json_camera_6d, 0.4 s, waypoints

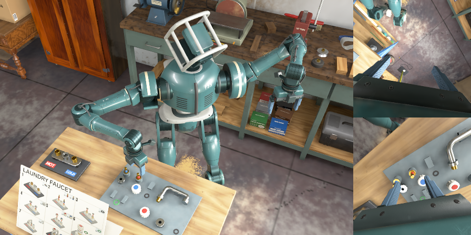R -179 229 1547, 0 69 73, 70 52 -49, 63. L 468 -38 1499, 1 69 72, 98 -13 12, 110. Base. Camera 1384, -1 -69 -72
{"right": {"position": [-0.179, 0.229, 1.547], "rotation": [0.710, -0.513, 0.482, 0.704, 0.516, -0.487], "gripper": 0.063}, "left": {"position": [0.468, -0.038, 1.499], "rotation": [-0.176, -0.710, 0.682, 0.984, -0.132, 0.117], "gripper": 0.110}, "base": [0.000, 0.000, 0.000]}

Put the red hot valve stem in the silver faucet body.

{"right": {"position": [-0.180, 0.265, 1.583], "rotation": [0.709, -0.515, 0.483, 0.706, 0.514, -0.487], "gripper": 0.026}, "left": {"position": [0.468, -0.039, 1.499], "rotation": [-0.175, -0.710, 0.682, 0.984, -0.131, 0.116], "gripper": 0.110}, "base": [0.000, 0.000, 0.000]}
